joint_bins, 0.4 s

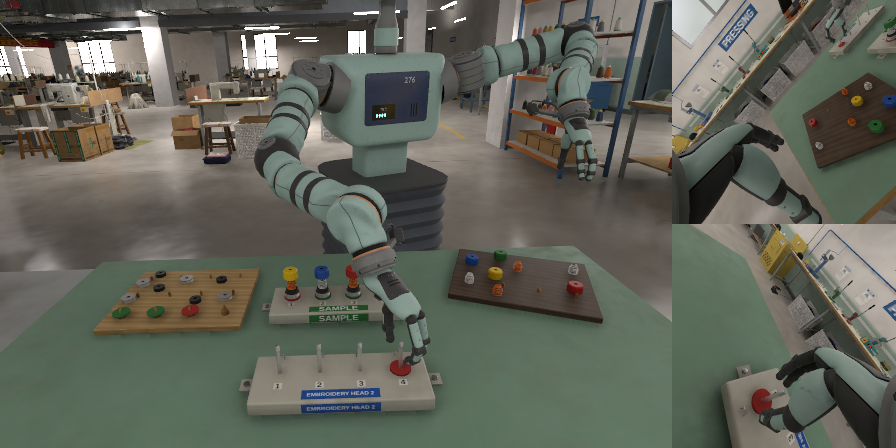R joints 55 40 -41 54 71 -58 23, 659 -295 65, 0 -1 -100, 98 18 0, 39, tips 13 12 104, 20 64 105, 5 64 105. L joints 90 92 -96 130 75 -49 66, 427 260 206, 0 0 -100, -94 34 0, 81, tips 13 10 103, 18 -89 104, 3 -90 105. Torso joints 321. Base. Camera 1086 -541 457, -87 31 -37, 35 94 -3

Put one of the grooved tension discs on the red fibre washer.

111 167 138 192 143 99 155 147 128 128 128 128 128 128 128 129 128 128 128 128 128 128 128 129 255 128 128 128 128 128 128 128 128 128 128 128 128 128
